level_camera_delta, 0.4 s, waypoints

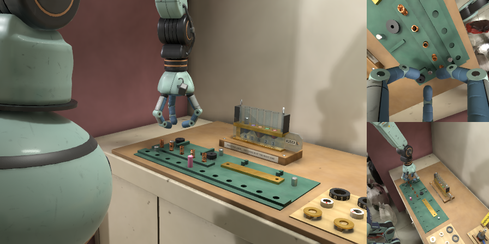R -18 274 970, 0 100 -1, -95 1 30, 33, tips 0 -24 132, 21 12 132, -21 12 133. Base. Camera 341, 0 26 97, 100 -1 0

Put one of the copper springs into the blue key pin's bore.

R463522502501484501500t500500500i500500500m500500500 B500500500
